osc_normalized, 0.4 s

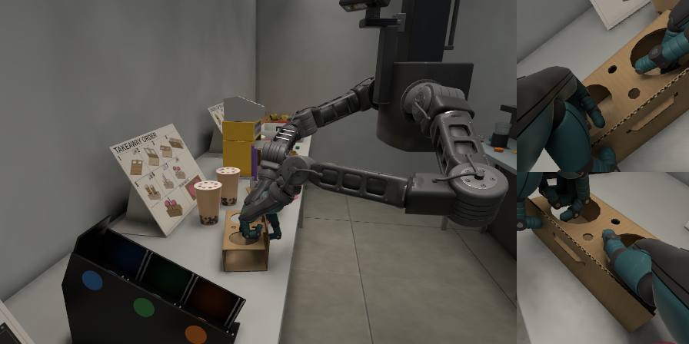R 490 243 790, -29 25 -92, 85 50 -13, 0, tips 54 105 72, 21 103 125, 1 88 123, -12 105 120. L 514 375 811, -3 0 -100, -100 8 3, 18, tips 16 -17 106, 19 -57 108, 7 -43 74, -10 -40 66. Camera 515 1173 1246, 0 -96 -30, -100 0 0

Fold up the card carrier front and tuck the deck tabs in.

[0.000, 0.000, 0.000, 0.000, 0.000, 0.000, 1.00, 0.000, 0.000, 0.000, 0.000, 0.000, 0.000, 0.000, 0.000, 0.000, -0.005, -0.015, 0.010, 0.000, 0.000, 0.000, 0.000, 0.000, 0.000, 0.74, 0.001, -0.030, -0.004, 0.008, 0.018, -0.017, 0.000, 0.000, -0.006, 0.000, 0.000, -0.007]
